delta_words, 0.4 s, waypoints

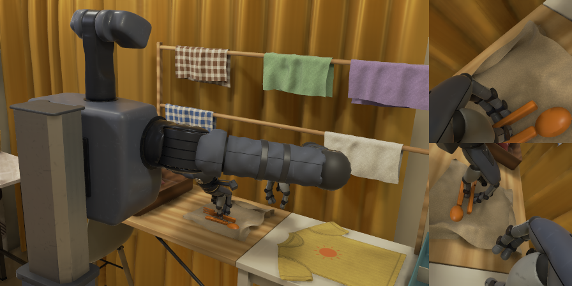R 227 568 1279, 0 100 0, -59 0 81, 32, tips 15 23 124, 24 70 125, 6 70 125, -10 40 66, -21 39 59. L 52 663 1363, 2 100 3, -52 3 -85, 5, tips 15 -37 124, 23 -57 125, 6 -57 125, -10 -42 56, -22 -42 51. Base. Camera 680, 1 28 96, 100 -4 0

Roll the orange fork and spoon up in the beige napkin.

R away 1 open 1t500500500i500501500m500500500r500500500l501500500 L right 1 tipaway 0 open 6t500504500i500496500m500496500r500501500l500500500 B500500500
